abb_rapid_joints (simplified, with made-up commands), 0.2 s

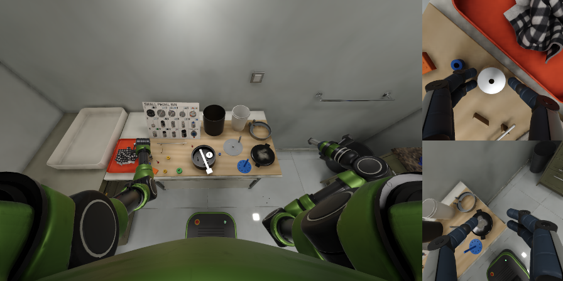R joints 58 2 131 61 -100 92, 424 -500 1242, 56 -26 -79, -63 -75 -20, 50, tips 0 -34 146, 12 33 147, -12 33 147. L joints 22 19 55 -24 -39 -156, 564 471 881, -9 12 -99, 81 58 0, 53, tips 0 36 145, 12 -35 146, -12 -35 146. Torso joints 830. Base. Head 0 58. Camera 103 0 1822, 53 0 -85, 0 -100 0
T_ROB_R: MoveAbsJ [57.9,1.6,131.4,60.8,-100.3,92.1], v10, fine, tool0;
T_ROB_R: g_MoveTo 49.9;
T_ROB_R: Set_thumb [0.0,-34.3,145.7];
T_ROB_R: Set_index [11.5,32.7,146.8];
T_ROB_R: Set_middle [-11.5,32.7,146.8];
T_ROB_L: MoveAbsJ [22.4,19.3,55.2,-23.9,-38.6,-156.0], v10, fine, tool0;
T_ROB_L: g_MoveTo 53.5;
T_ROB_L: Set_thumb [0.0,35.7,145.0];
T_ROB_L: Set_index [11.5,-35.2,146.4];
T_ROB_L: Set_middle [-11.5,-34.6,146.1];
Set_torso [830.2];
Set_base [0.0,0.0,0.0];
Set_head [0.0,58.0];

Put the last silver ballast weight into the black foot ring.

T_ROB_R: g_MoveTo 50.2;
T_ROB_R: Set_thumb [0.0,-34.3,145.1];
T_ROB_R: Set_index [11.5,33.4,146.7];
T_ROB_R: Set_middle [-11.5,33.4,146.7];
T_ROB_L: g_MoveTo 45.1;
T_ROB_L: Set_thumb [0.0,30.6,145.0];
T_ROB_L: Set_index [11.5,-30.2,146.4];
T_ROB_L: Set_middle [-11.5,-31.1,146.1];
